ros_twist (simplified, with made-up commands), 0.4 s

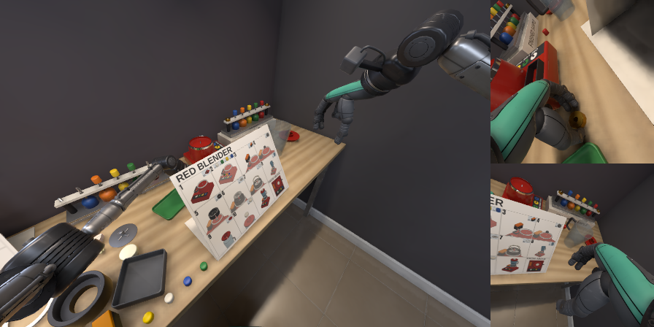R 497 -218 367, -1 1 -100, 97 26 -1, 63, tips 15 7 125, 24 85 125, 6 85 125, -10 40 66, -22 39 59. L 629 206 18, 0 0 -100, -79 61 0, 39, tips 15 -20 124, 24 -74 126, 6 -74 125, -10 -40 66, -21 -39 60. Base. Head 0 36. Camera 111 0 571, 78 0 -63, 0 -100 0

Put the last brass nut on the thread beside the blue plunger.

right_twist: {linear: {x: 0.000, y: 0.000, z: 0.000}, angular: {x: 0.00, y: 0.00, z: 0.00}}
right_gripper: {position: 0.063}
right_thumb: {thumb_x: 0.000, thumb_y: 0.000, thumb_z: 0.000}
right_index: {index_x: 0.000, index_y: 0.000, index_z: 0.000}
right_middle: {middle_x: 0.000, middle_y: 0.000, middle_z: 0.000}
right_ring: {ring_x: 0.000, ring_y: 0.000, ring_z: 0.000}
right_little: {little_x: 0.000, little_y: 0.000, little_z: 0.000}
left_twist: {linear: {x: -0.004, y: 0.002, z: -0.003}, angular: {x: 0.00, y: -0.02, z: 0.00}}
left_gripper: {position: 0.026}
left_thumb: {thumb_x: 0.000, thumb_y: -0.011, thumb_z: 0.000}
left_index: {index_x: -0.001, index_y: 0.012, index_z: -0.001}
left_middle: {middle_x: 0.000, middle_y: 0.012, middle_z: -0.001}
left_ring: {ring_x: -0.002, ring_y: 0.000, ring_z: 0.002}
left_little: {little_x: 0.002, little_y: 0.000, little_z: 0.000}
cmd_vel: {linear: {x: 0.000, y: 0.000}, angular: {z: 0.000}}
head: {pan: 0.00, tilt: 0.00}
